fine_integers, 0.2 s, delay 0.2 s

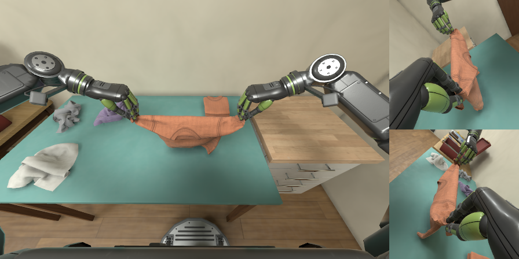R 433 -167 1069, 3 29 -96, 8 95 30, 0, tips 15 39 125, 20 51 126, 3 49 127, -12 47 122, -28 49 109. L 434 215 1070, 2 -29 -96, -9 95 -29, 0, tips 14 -37 125, 21 -51 126, 4 -49 127, -13 -47 122, -27 -49 109. Base. Head 0 48. Camera 102 0 1371, 67 0 -74, 0 -100 0
43292,-16722,106935,1309,30897,4667,0,1453,3890,12541,2003,5118,12581,331,4908,12651,-1238,4702,12189,-2761,4864,10926,43408,21515,106993,-1459,30943,-4575,0,1419,-3654,12533,2080,-5120,12590,365,-4927,12656,-1275,-4744,12186,-2713,-4929,10885,0,0,0,24,8355

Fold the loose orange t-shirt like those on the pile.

40093,-17057,112592,1184,30647,5903,0,1706,6026,11747,1981,3954,12140,440,4199,12281,-1237,4694,12188,-2753,4861,10926,40206,21304,112699,-1444,30727,-5952,0,1691,-5847,11749,2006,-3822,12093,409,-4254,12220,-1272,-4783,12179,-2706,-4925,10885,-10,3,2,53,8355
